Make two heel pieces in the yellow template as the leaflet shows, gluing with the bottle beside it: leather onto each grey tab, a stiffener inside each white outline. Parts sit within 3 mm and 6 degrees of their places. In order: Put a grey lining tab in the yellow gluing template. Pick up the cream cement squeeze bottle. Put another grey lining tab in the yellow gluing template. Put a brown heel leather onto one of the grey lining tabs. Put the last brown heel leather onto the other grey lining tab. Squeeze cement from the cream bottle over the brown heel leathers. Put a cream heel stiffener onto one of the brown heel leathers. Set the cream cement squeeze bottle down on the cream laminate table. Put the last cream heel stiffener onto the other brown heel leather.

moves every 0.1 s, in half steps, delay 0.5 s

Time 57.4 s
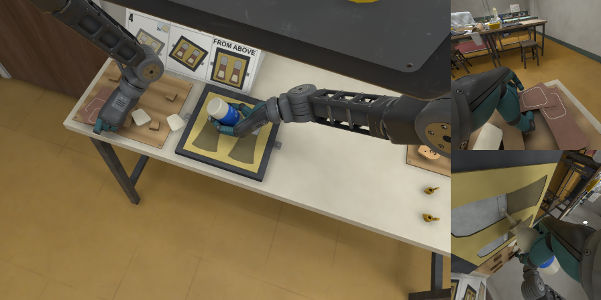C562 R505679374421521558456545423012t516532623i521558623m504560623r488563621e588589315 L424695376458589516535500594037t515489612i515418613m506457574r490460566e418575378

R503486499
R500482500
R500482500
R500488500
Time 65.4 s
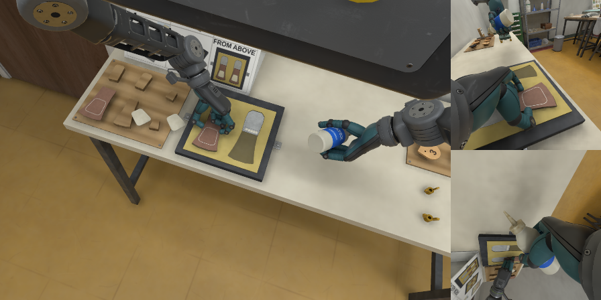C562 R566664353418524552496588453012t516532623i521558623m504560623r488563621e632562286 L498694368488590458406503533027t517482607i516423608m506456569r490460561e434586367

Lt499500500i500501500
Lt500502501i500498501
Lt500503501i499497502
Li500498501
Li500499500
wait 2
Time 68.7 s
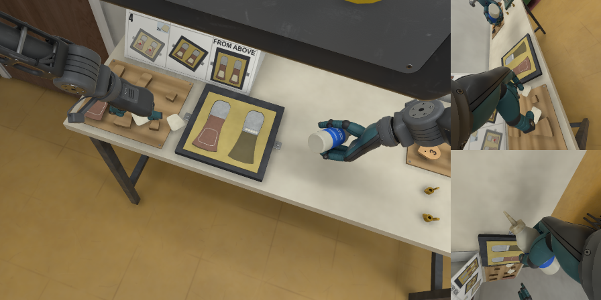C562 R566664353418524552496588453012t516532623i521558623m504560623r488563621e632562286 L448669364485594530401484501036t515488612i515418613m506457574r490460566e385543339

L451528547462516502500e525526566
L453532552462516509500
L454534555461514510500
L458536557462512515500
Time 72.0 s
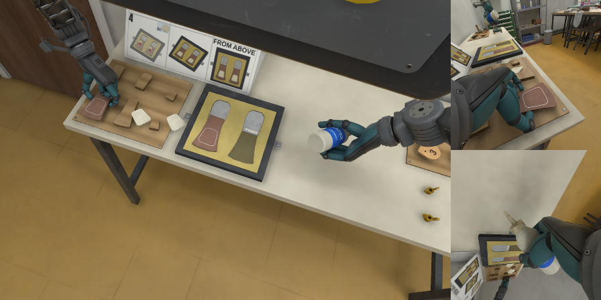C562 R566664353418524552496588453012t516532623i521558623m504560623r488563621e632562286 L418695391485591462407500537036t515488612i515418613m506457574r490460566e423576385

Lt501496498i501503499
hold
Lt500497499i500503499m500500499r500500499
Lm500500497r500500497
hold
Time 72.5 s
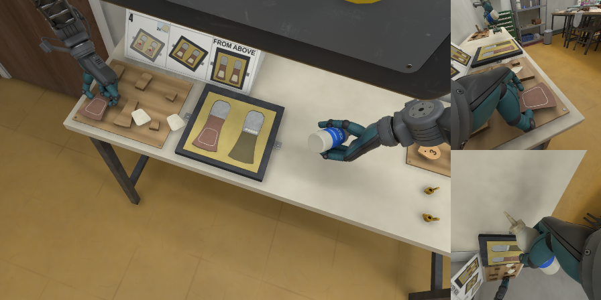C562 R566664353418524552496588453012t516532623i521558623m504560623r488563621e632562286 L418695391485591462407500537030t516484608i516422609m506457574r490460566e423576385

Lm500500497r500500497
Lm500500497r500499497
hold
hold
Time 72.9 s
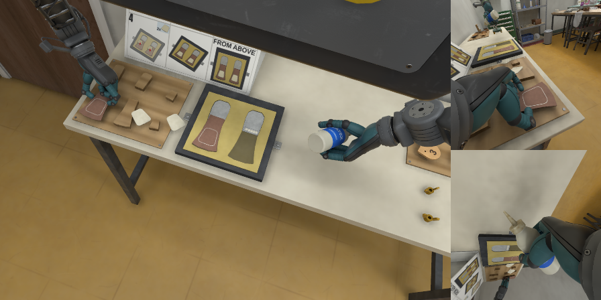C562 R566664353418524552496588453012t516532623i521558623m504560623r488563621e632562286 L418695391485591462407500537027t517482607i516424608m506457574r490460566e423576385

L500494500
L500484500
L496468499
L498454499
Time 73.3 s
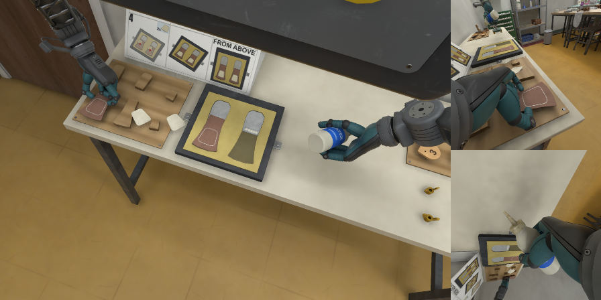C562 R566664353418524552496588453012t516532623i521558623m504560623r488563621e632562286 L418695391485591462407500537027t517482607i516423608m506456570r490459562e423576385

L503444499
L512438496
Rt502511497r500498500 L534440490
L559444481498498499500
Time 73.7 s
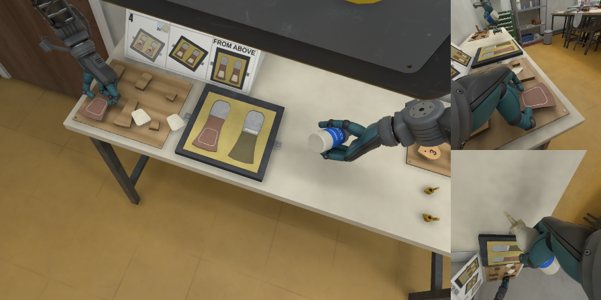C562 R566664353418524552496588453012t516532623i521558623m504560623r488563621e632562286 L418693391485591462407500537027t517482607i516423608m506457569r490459561e415571384

L586458474
L601472469
L608486467501498498500
L610494466
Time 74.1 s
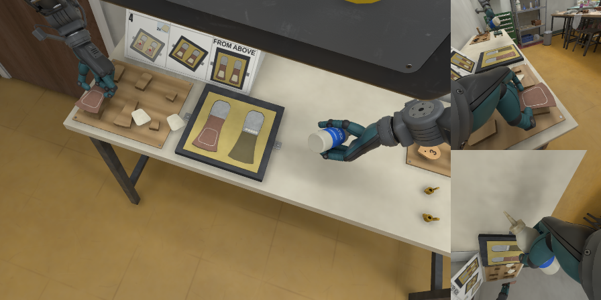C562 R566664353418524552496588453012t516532623i521558623m504560623r488563621e632562286 L419682391484591462407500537027t517482607i516423608m506457569r490459561e400558383

L608498466498498499500
L608500466498498499500
L607502469
Rt501511497r500497499 L606504467500498500500
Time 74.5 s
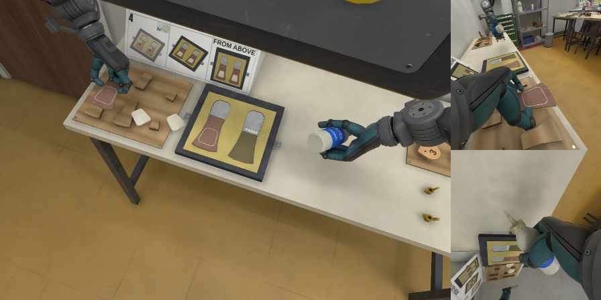C562 R566664353418524552496588453012t516532623i521558623m504560623r488564622e632562286 L436674386485591462407500537027t517482607i516423608m506457569r490459561e397553384

L608506467
L608510467500498500500
L608516467
L606522467500498500500
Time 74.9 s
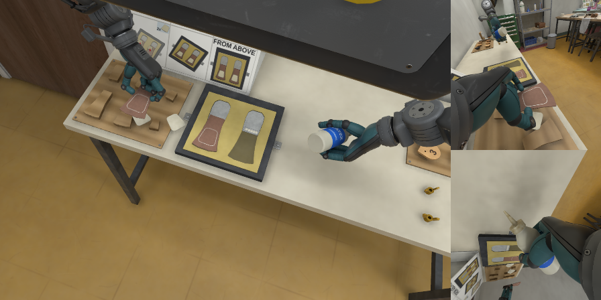C562 R566664353418524552496588453012t516532623i521558623m504560623r488564622e632562286 L458674379485591461406500535027t517482607i516423608m506457569r490459561e402558385

L606526467
L608526467500498500500
L608528467
L608528467
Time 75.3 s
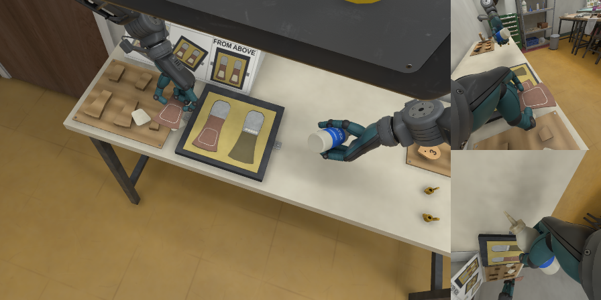C562 R566664353418524552496588453012t516532623i521558623m504560623r488563621e632562286 L479676373486591461406500534027t517482607i516423608m506457569r490459561e411567386

L599528468501498498500
L588526473
L561522481
L539518490
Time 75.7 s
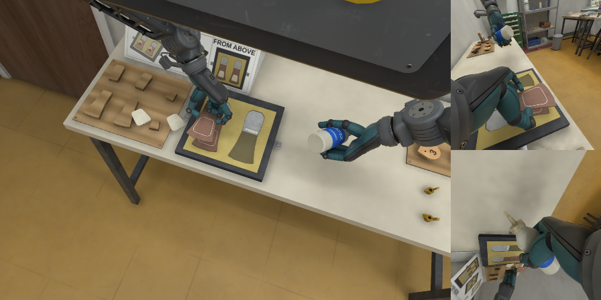C562 R566664353418524552496588453012t516532623i521558623m504560623r488563621e632562286 L501681366486591460406500533027t517482607i516423608m506457569r490459561e426576386

L514514497
L503510499
hold
L500502500
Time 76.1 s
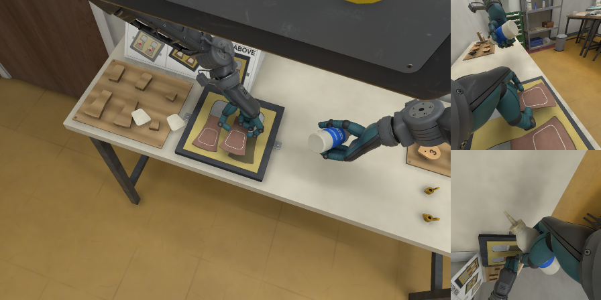C562 R566664353418524552496588453012t516532623i521558623m504560623r488563621e632562286 L518686361487591460405501532027t517482607i516423608m506457569r490459561e438582384

hold
hold
hold
L500502500
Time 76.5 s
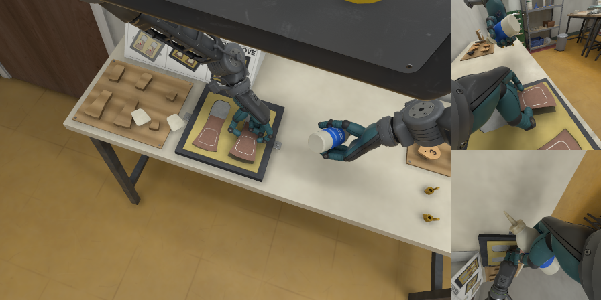C562 R566664353418524552496588453012t516532623i521558623m504560623r488563621e632562286 L523689360487591460405500532027t517482607i516423608m506457569r490459561e444584382

L499506502
L499512502497498501500
L499516504496498500500
L499518504496498500500
L499518504496500499500
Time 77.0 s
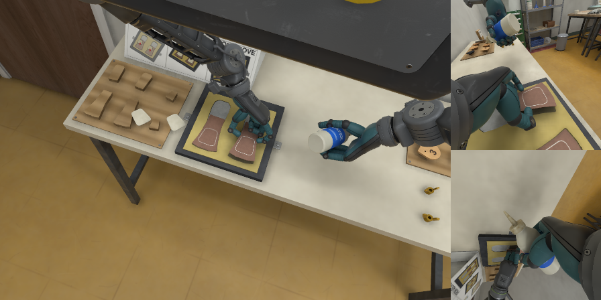C562 R566664353418524552496588453012t516532623i521558623m504560623r488563621e632562286 L523689360487591461405501532027t517482607i516423608m506457569r490459561e444584382

L499514502498500499500
L500510500
hold
hold
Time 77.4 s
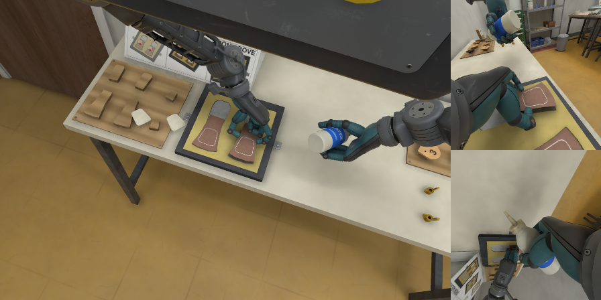C562 R566664353418524552496588453012t516533623i521558623m504560623r488563621e632562286 L523692360487590459405501531027t517482607i516423608m506457569r490459561e447585380

hold
hold
hold
L498498499
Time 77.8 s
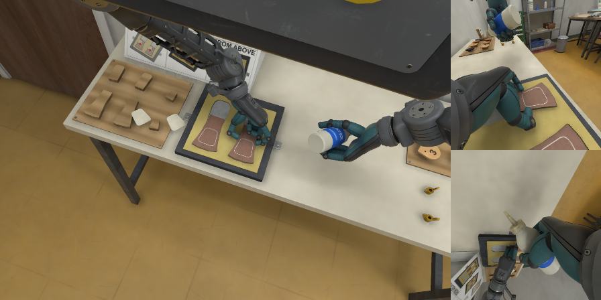C562 R566664353418524552496588453012t516532623i521558623m504560623r488563621e632562286 L523694361488590457405502531027t517482607i516423608m506457569r490459561e449586379

L498496499
L498498499
L500502500
hold
Lt498498500i501504499m500500499
hold
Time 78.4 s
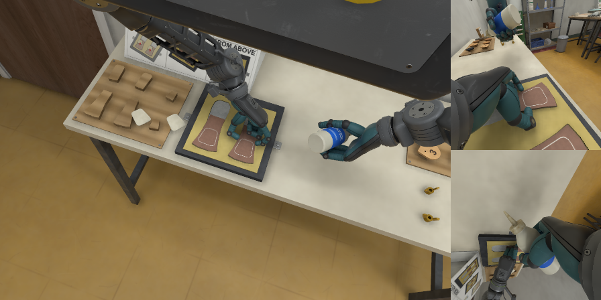C562 R566664353418524552496588453012t516533623i521558623m504560623r488563621e632562286 L523694360488590458405502531027t517482607i516423608m506457569r490459561e449586379

hold
hold
Rt501510498r500496499 L499502502i500503499
Lt500499500i500501500
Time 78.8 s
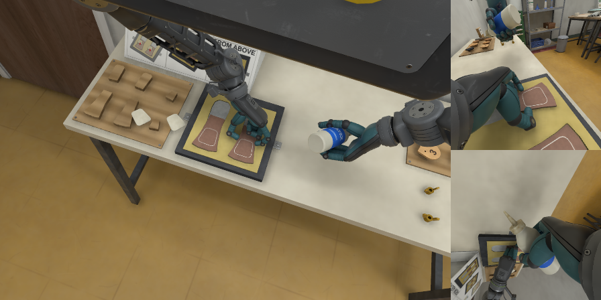C562 R566664353418524552496588453012t516533623i521558623m504560623r488563621e632562286 L523694360488590458405502531027t516482607i516423608m506457569r490459561e449586379

Lt500501500i500499500
Lt499503502i499497502
Lt499504502
Li500498501
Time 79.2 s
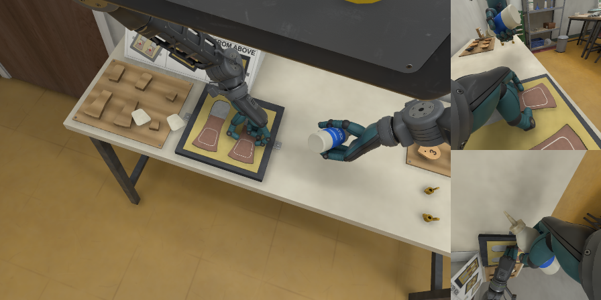C562 R566664353418524552496588453012t516532623i521558623m504560623r487563621e632562286 L523694360488590458405502531027t516482607i516424608m506457568r490459561e449586379

Li500498500
Lt498503501
Lt498504501
hold
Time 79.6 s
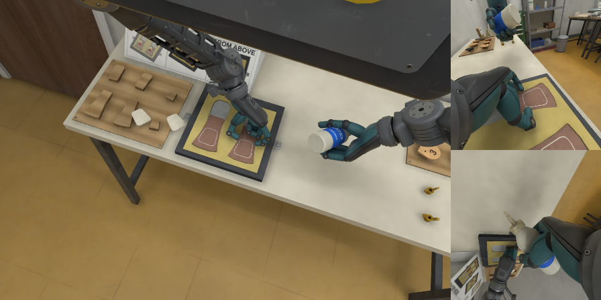C562 R566664353418524552496588453012t515532623i521558623m504560623r487563621e632562286 L523694361488590458405502531029t516483608i516422609m506457568r490459561e449586379

Lt498505501
hold
L496498500t497505502i500500501
L496490500t497505502
L496476500501500498500t497505502
L498456499499498497500t499502501m500500501r500500501
L490440503498494493500t501498499m500500503r500501503
L476432506499490487500t502497499m500500505r500501504
